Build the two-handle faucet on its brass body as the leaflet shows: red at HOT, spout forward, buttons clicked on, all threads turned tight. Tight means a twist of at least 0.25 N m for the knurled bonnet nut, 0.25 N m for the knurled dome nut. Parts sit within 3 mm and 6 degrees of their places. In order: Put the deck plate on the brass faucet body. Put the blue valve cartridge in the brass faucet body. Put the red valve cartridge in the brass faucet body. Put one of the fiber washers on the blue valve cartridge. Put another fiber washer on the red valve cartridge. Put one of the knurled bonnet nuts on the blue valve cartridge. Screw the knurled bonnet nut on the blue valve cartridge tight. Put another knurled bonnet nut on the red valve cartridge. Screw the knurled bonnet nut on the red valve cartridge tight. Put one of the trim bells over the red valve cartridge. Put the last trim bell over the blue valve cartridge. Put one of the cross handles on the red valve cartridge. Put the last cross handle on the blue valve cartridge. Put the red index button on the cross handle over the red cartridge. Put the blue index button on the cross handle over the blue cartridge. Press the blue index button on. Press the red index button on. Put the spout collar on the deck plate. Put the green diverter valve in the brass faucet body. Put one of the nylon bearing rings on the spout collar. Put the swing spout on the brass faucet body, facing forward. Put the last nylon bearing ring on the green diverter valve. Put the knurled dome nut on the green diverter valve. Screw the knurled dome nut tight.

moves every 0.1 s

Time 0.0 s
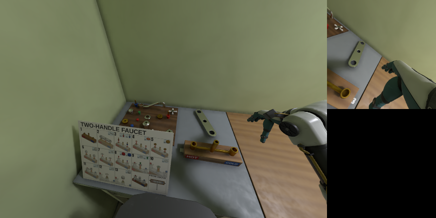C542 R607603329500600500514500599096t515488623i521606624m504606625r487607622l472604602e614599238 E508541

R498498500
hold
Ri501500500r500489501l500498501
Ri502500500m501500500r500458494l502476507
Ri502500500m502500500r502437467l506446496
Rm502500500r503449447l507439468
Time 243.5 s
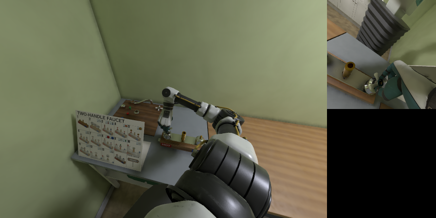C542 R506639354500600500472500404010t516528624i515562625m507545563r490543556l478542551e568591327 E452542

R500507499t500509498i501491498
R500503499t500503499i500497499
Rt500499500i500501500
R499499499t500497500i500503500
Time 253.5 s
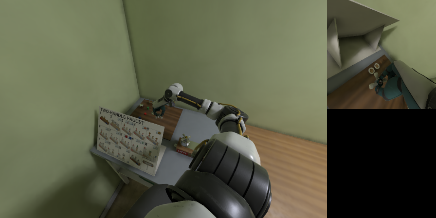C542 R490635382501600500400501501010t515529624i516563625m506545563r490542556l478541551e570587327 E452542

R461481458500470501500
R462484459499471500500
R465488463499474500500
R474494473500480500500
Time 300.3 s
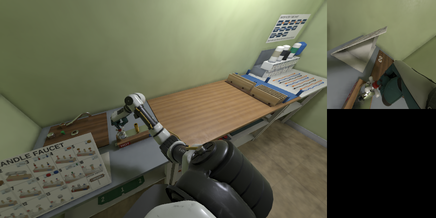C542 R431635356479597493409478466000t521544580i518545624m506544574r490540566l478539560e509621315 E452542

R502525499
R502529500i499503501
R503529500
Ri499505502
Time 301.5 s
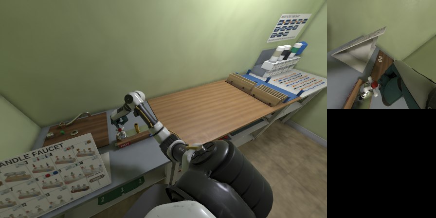C542 R432632355481598492408479466000t521544580i517551626m506544574r490540566l478539560e510620314 E452542

R501487497i500499500
R501493497i501496499
hold
hold
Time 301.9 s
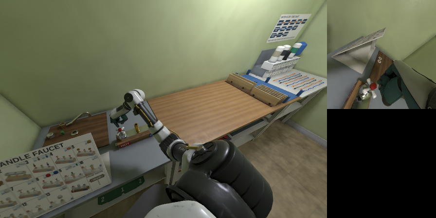C542 R432630355481598493408479466000t521544580i517548625m506544574r490540566l478539560e509619315 E452542

hold
hold
Rt500501504i499505501
Rt499496522i498521504
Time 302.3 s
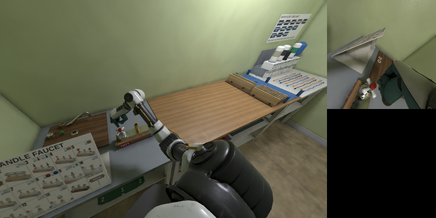C542 R432630355481598493408479466000t521544583i517549625m506544574r490540566l478539560e510619315 E452542

Rt496476540i497539503
R500499498t495452538i498549499l501500500
Rt496449521i500540496
Rt498466504i501525495
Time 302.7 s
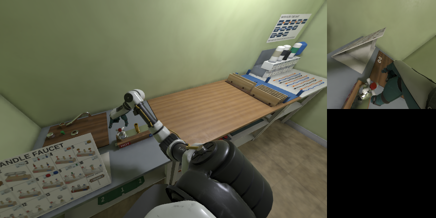C542 R432630355481598493408479466059t516497625i515598626m506544574r490540566l478539560e510619315 E452542

Rt499485498i500512497
hold
hold
R506493502500503499500
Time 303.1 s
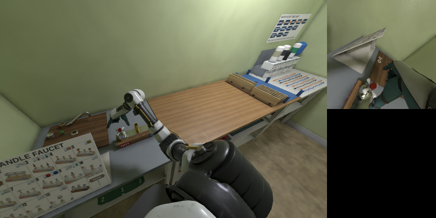C542 R432630355481598493408480467071t515488623i515605624m506544574r490540566l478539560e510619315 E452542

R514488507500507498500t500505501i500491501
R527488514499514498500t500511501i500484499
R538491520498519497500t500514501i500485497
R545495525497523497500t500512497i500486487
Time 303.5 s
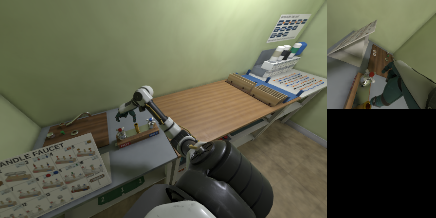C542 R445626363483598495402483489050t515501624i515588622m506544574r490540566l478539560e523618319 E452542

R547498527497524497500t500510492i500494493
R547501527496525497500t500510486i500496492
R546504526496524497500t499503494i500498495
R542506523497522498500t499504492
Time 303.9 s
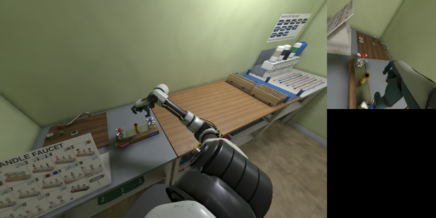C542 R466627375486599495404488527036t515511614i515581611m506544574r490540566l478539560e551608324 E452542

R538508521497520498500t500504498i500497499r500500499
R526510515498514499500t500502496i500500499r501500500
R514509508499508499500
R506505503i500501500
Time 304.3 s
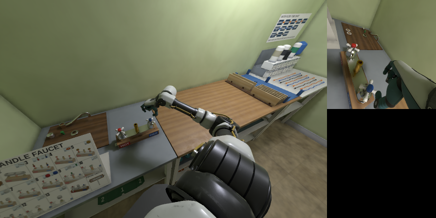C542 R476631381486599494411490544034t515513610i515580610m506544574r491540566l478539560e565598324 E452542

hold
R499499499500500500500r499500500
R499499499
hold
B502500506
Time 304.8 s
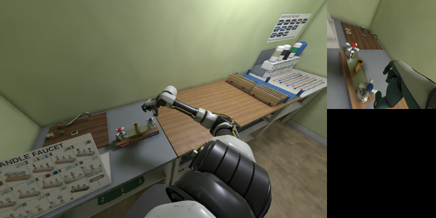C542 R476632382486599494411490544034t515513610i515580611m506544574r490540566l478539560e566597324 E452542

B504499516
B507499527
B511499538
B514499547
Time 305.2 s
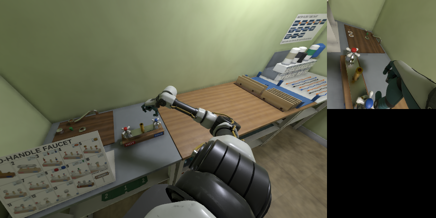C542 R476632382486599494411490544034t515513610i515580611m506544574r490540566l478539560e565597325 E452542

B516499556
B517499563
B519499569
B520499573
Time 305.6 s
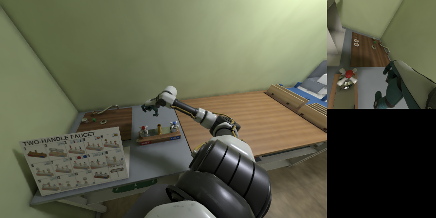C542 R476632381486599494411490544034t515513610i515580611m506544574r490540566l478539560e566597324 E452542

B521499577
B521499578
B521499576
B521499574
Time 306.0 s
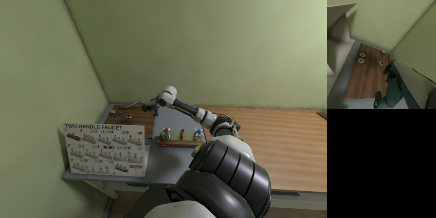C542 R476632381486599494411490544034t515513610i515580611m506544574r490540566l478539560e562598327 E452542

B520499569
B518500565
B516500558
B513499549
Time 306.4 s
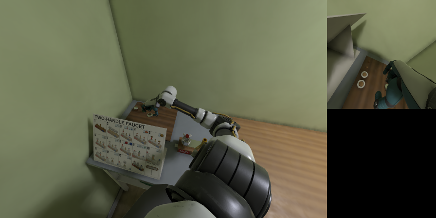C542 R476632381487599494411491544034t515513610i515580611m506544574r490540566l478539560e566598323 E452542

B511499540
B508499529
B505499517
B502500507
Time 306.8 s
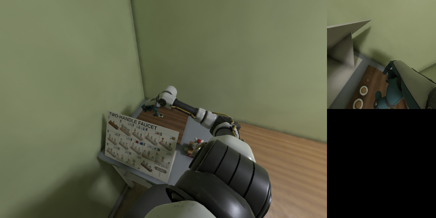C542 R477632381487599494411491544034t515513610i515580611m506544574r490540566l478539560e567597323 E452542

hold
hold
hold
hold
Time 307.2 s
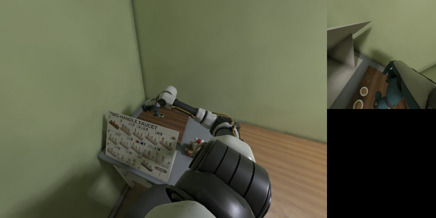C542 R476632382486599494411490544034t515513610i515580611m506544574r490540566l478539560e566597324 E452542

hold
R502497506499504500500
R507496513498509500500
R512504522497515499500
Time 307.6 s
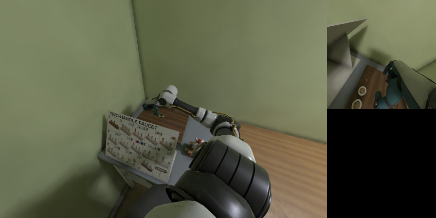C542 R477631383486599494413491548034t515513610i515580611m506544574r490540566l478539560e567596324 E452542

R517515531496521499500
R520524537496525500500
R521528539496526500500
R521532539496525501500
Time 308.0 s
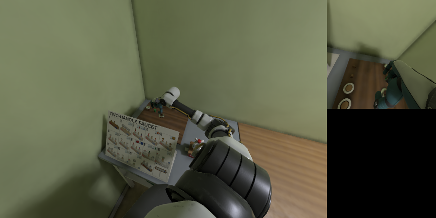C542 R486641400484598492437496577034t515513610i515580611m506544574r490540566l478539560e560603323 E452542

R520535536496524501500
R517536531497522501500
R514534524498517501500
R509527515499511500500
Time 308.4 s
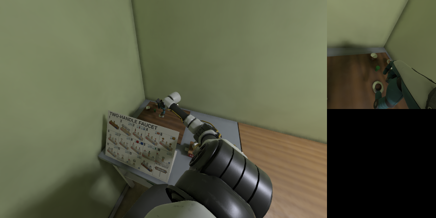C542 R494657414479597492463500593034t515513610i515580611m506544574r490540566l478539560e549610322 E452542

R504519506
R501509501501502500500
R500501499501501500500
hold
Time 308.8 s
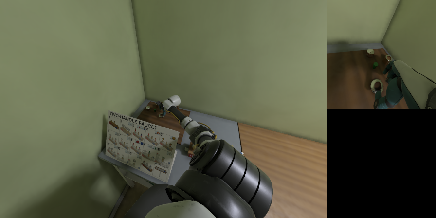C542 R495662416478597493468500595034t515513610i515580611m506544574r490540566l478539560e545612322 E452542

hold
hold
R500506498
R501514497
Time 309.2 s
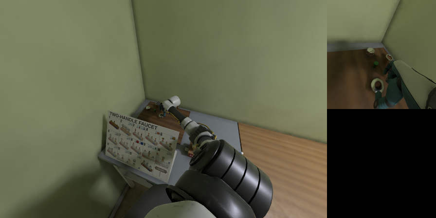C542 R495665416479597493468500595034t515513610i515580611m506544574r490540566l478539560e545613322 E452542

R500517498
R500516498
R500512499
R500509498
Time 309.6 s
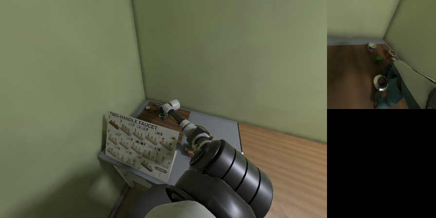C542 R495671416478597493468500595034t515513609i515580611m506544574r490540566l478539560e542614321 E452542

R500504498
R500503498t501505498i501494497
Rt501506499i500499500
Rt500504499i500497499m500500499r500500498l501501499
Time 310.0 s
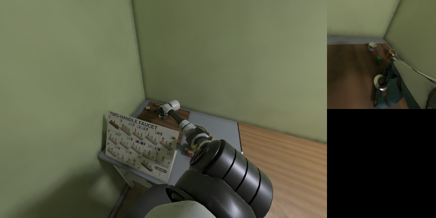C542 R495672416479597493468500595028t516517607i516577609m506544574r490540566l478539560e541615321 E452542

Rt500504499i500498499m500500497r500500497l501501497
hold
Rt500504499i500497498m500500497r500500497l501500497
R500499498t501505499i501495498m500500497r500500497
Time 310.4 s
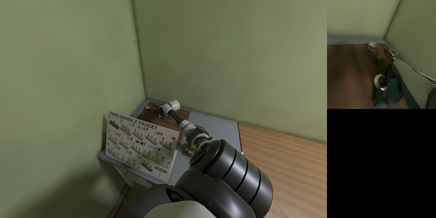C542 R495672416479597493468500595026t516518606i516576608m506544570r490540563l479540556e541615321 E452542

R500494498m500500497l500500498
R500488498m500500497r500500497l500500498
R500484499
R498482497500499500500t500504499i500497500m500500497r500501498l500501498
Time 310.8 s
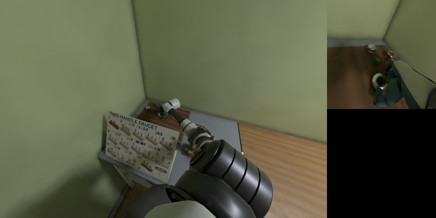C542 R495668415479597493468500595024t517520607i517574607m506544567r490540560l479540554e543614321 E452542

R493475492500496500500
R488468486500493500500
R480462476500487500500m500501499r500501499l500501499
R473458468500483500500
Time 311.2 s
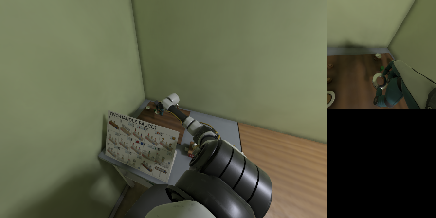C542 R489654408480598490455500589024t517520606i516575608m506544565r490541558l478541552e549611321 E452542

R469460463499481500500
R467462461499479500500
R467467462500478500500
R468473464500480500500
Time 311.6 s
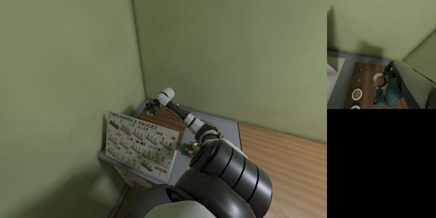C542 R475639392485598485430500571025t517520606i516575608m506545565r490542558l478541552e552609322 E452542

R475484472499485500500
R483494482499490501500
R492499491499495501500
R497498496500498500500
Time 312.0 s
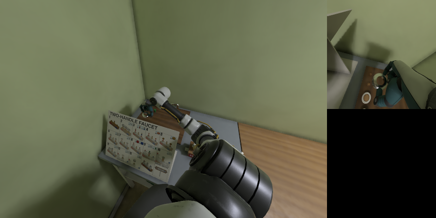C542 R470637385486597482422500562025t517520606i516575608m506545565r490542558l478541552e548612322 E452542

hold
R500498499
hold
B495499493
B487498480
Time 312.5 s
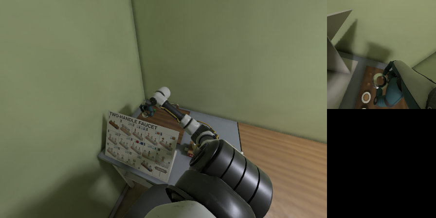C542 R470637385487598482421501562025t517520606i516575608m506545565r490542558l478541552e548612322 E452542

B477497466
B469496453
B461496442
B456496434
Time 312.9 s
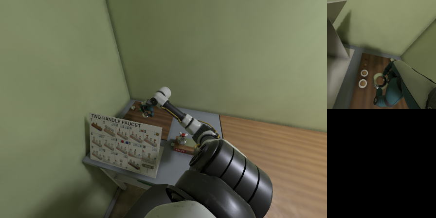C543 R471637384487598482421500562025t517520606i516575608m506545565r490542558l478541552e550611321 E452542

B453496430
B452495428
B453495429
B455496432
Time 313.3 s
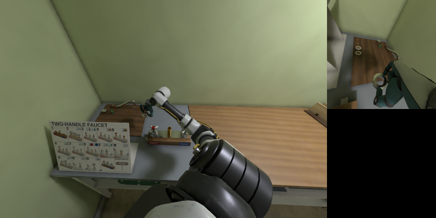C542 R469637385486597482421500562025t517520606i516575608m506545565r490542558l478541552e551612319 E452542

B460497439
B467497449
B475497461
B483497474
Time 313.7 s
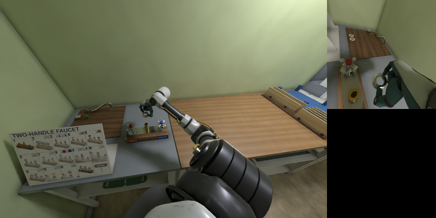C542 R469637386486597483421500562025t517520606i516575608m506545565r490542558l478541552e545612323 E452542

R496501502 B492499489
hold
hold
hold
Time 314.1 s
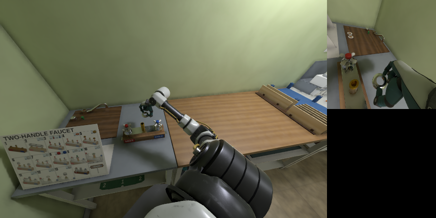C542 R469637385486597482421500562025t517520606i516575608m506545565r490542558l478541552e547612322 E452542

hold
hold
hold
hold
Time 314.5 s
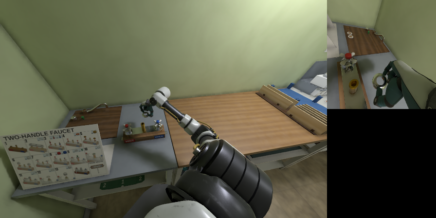C542 R469637385486597482421500562025t517520606i516575608m506545565r490542558l478541552e547612322 E452542

hold
hold
R497494490500504500500
R496491478500509500500
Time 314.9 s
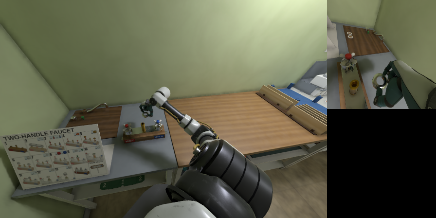C542 R469637384486597483423500564025t517520606i516575608m506545565r490542558l478541552e548612321 E452542

R493494464500515500500
R491499456500519500500
R493503464500516500500
R495506479500510500500
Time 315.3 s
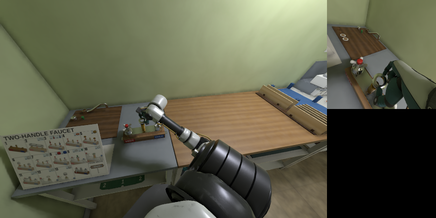C542 R466636369482597487440500580025t517520606i516575608m506545565r490542558l478541552e547622310 E452542

R497506491
hold
hold
hold
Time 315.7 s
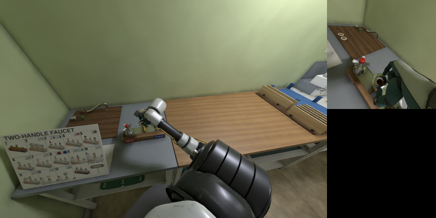C542 R466638367482597487443500582025t517520606i516575608m506545565r490542558l478541552e545624306 E452542

hold
hold
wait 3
R499499499
hold
